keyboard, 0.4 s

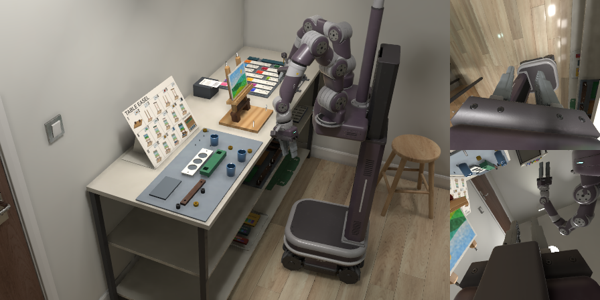R 301 1089 2267, -33 1 -94, 93 -17 -32, 24. L 279 1163 1707, 21 96 -17, -65 27 71, 40. Base. Camera 2112, 0 56 83, 100 0 0

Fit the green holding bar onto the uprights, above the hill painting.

R> a1 s1 L> a1 f1 s1 B -1 33 12.0
